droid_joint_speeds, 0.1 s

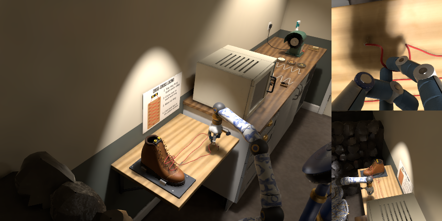R joints 53 41 41 49 -26 98 -68, 505 -315 877, -2 0 -100, 71 71 -1, 14, tips 0 28 100, 8 3 147, -8 4 147. Torso joints 257. Base. Camera 121 1125 2038, 38 -75 -54, -87 -48 5

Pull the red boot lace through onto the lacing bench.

[0.13, 0.03, 0.27, 0.25, -0.15, -0.16, 0.17, 0.92, 0.000, 0.000, 0.000, 0.000, 0.000, 0.000, 0.000, 0.000, 0.000, -0.002, 0.000, 0.000, 0.00]
